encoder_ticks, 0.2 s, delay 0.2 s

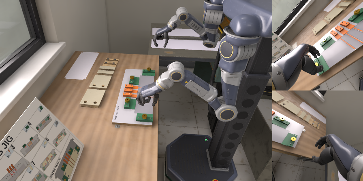R joints 104 42 -82 134 39 -92 22, 350 -329 991, -1 0 -100, 98 -20 -1, 37, tips 15 21 125, 24 73 126, 6 72 125, -10 41 66, -21 39 59. L joints -61 -3 61 124 6 -86 -4, 406 187 912, 0 -1 -100, -99 11 0, 36, tips 15 -21 124, 24 -72 125, 6 -72 125, -10 -40 66, -21 -39 60. Torso joints 619. Base. Camera 397 978 1578, 7 -80 -60, -100 -9 1
3233,2530,1109,3577,2494,1002,2296,37,15,21,125,24,73,126,6,72,125,-10,41,66,-21,39,59,1356,2015,2740,3460,2116,1073,2007,36,15,-21,124,24,-72,125,6,-72,125,-10,-40,66,-21,-39,60,619,0,0,2048

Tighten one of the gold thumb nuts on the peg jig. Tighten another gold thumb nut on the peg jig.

3106,2591,1128,3418,2756,1135,1921,37,15,20,125,23,72,126,6,72,125,-10,41,66,-21,39,59,1289,2233,2650,3318,1607,1010,2447,37,16,-20,124,24,-72,125,6,-73,125,-10,-40,66,-21,-39,60,620,0,0,2048
